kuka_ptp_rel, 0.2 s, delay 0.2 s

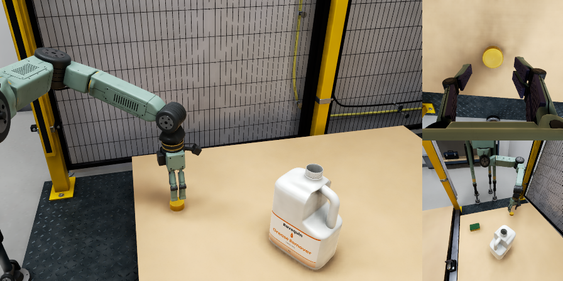R joints -80 87 110 109 100 73 -36, 627 200 246, -1 0 -100, 9 -100 0, 72. Torso joints 222. Camera 533 -704 953, 19 84 -51, 97 -23 0

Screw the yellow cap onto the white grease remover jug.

PTP_REL {A1 0.08, A2 -0.07, A3 0.06, A4 -0.13, A5 0.04, A6 -0.04, A7 0.02}
